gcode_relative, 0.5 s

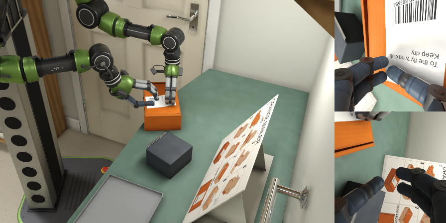R 413 -162 177, 88 5 -47, 47 2 88, 15, tips 0 -17 146, 12 16 146, -12 16 146. L 481 -50 89, -4 -69 -72, 5 72 -69, 0, tips 0 5 142, 12 -11 147, -12 -11 147. Base. Camera 436 -1145 908, 2 78 -62, 100 -1 2

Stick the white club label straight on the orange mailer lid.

T1 G91 G1 X-0.6 Y-0.5 Z0.6 A0.0 B0.0 C0.0 S15.3
T2 G91 G1 X0.0 Y0.0 Z0.0 A0.0 B0.0 C0.0 S19.3
T2 M100 (thumb) 0.0 8.0 2.4
